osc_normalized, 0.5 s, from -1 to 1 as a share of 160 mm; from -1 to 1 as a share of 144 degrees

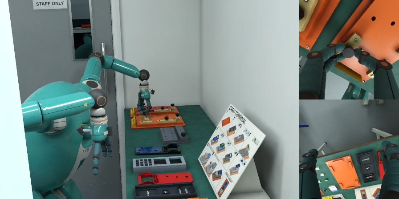R 325 -368 171, 0 1 -100, 0 100 1, 126, tips 0 -75 146, 12 74 147, -12 74 147. L 294 627 58, 0 0 -100, 77 -63 0, 14, tips 0 17 145, 12 -15 147, -12 -14 146. Base. Camera 725 -1563 720, -17 95 -25, 98 17 -4

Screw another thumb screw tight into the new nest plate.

[0.000, 0.000, 0.000, 0.000, 0.000, 0.000, -1.00, 0.000, 0.000, 0.000, 0.000, 0.000, 0.000, 0.000, 0.000, 0.000, -0.001, -0.003, -0.002, 0.000, 0.000, -0.180, 1.00, 0.000, 0.000, 0.000, 0.000, 0.000, 0.000, 0.000, 0.000, 0.000, 0.000, 0.000, 0.000]
